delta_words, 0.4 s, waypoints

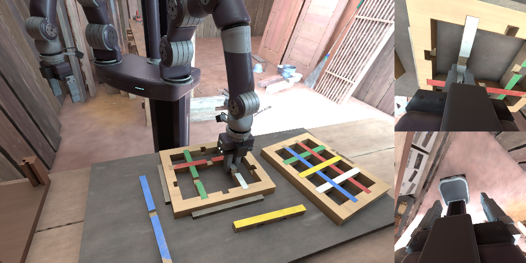R -474 356 698, 0 100 0, -89 0 46, 94. L 128 472 473, -1 100 0, -95 -1 -30, 17. Base. Camera 520, 2 58 81, 100 -4 0

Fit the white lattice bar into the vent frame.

R right 0 tipaway 0 L left 1 tipaway 0 open 11
